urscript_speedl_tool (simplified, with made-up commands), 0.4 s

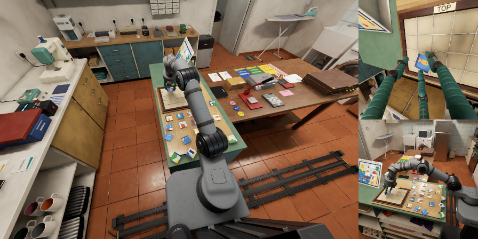R -72 610 805, -7 90 42, 81 30 -51, 57. Base. Head -10 52. Camera 697, 0 79 61, 100 0 0

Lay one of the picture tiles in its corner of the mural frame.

speedl(in_tool([-0.006, -0.153, 0.064, 0.21, 0.16, -0.69]), a=5)
rq_move(153)
set_base([0.000, 0.000, 0.000])
set_head([0.00, 0.00])
